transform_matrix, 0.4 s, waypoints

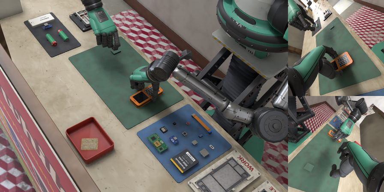R 448 -273 95, -1 0 -100, 0 100 0, 27, tips 16 17 107, 16 76 108, 7 43 74, -10 40 66, -21 39 59. L 426 -70 26, -1 7 -100, -6 100 7, 53, tips 15 -13 125, 23 -81 126, 7 -81 125, -10 -40 66, -21 -39 59. Base. Camera 926 532 886, -42 -51 -75, -81 59 5
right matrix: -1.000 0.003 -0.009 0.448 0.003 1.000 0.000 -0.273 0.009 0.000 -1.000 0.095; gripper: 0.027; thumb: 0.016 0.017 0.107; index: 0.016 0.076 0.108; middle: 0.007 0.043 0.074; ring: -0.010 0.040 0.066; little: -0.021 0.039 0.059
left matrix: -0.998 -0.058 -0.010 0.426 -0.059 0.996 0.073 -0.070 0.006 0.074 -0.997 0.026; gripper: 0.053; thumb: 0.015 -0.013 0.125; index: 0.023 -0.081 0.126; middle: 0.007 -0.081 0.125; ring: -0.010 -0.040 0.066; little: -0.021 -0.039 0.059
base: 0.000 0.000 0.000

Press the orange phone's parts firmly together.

right matrix: -1.000 0.003 -0.009 0.448 0.003 1.000 0.000 -0.274 0.009 0.000 -1.000 0.095; gripper: 0.028; thumb: 0.016 0.018 0.107; little: -0.022 0.039 0.059
left matrix: -0.998 -0.058 -0.012 0.426 -0.059 0.993 0.100 -0.070 0.006 0.100 -0.995 0.018; thumb: 0.015 -0.014 0.125; index: 0.024 -0.079 0.125; middle: 0.007 -0.080 0.125; ring: -0.011 -0.040 0.066; little: -0.021 -0.039 0.060
